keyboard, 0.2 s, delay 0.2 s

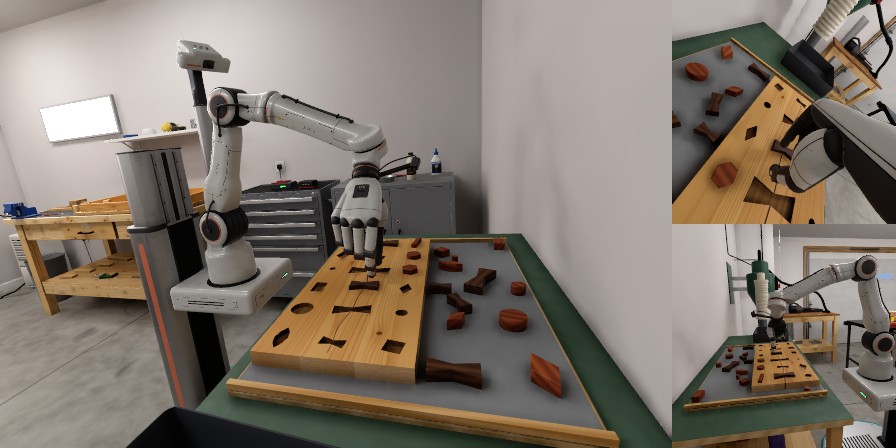R 58 284 719, 1 100 3, -32 3 -95, 22, tips 22 36 176, 21 97 178, 9 62 105, -14 57 93, -31 56 84. Base. Camera 369, -3 25 97, 99 10 0

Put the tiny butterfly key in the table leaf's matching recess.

> d46 s10 k1 e1 x1
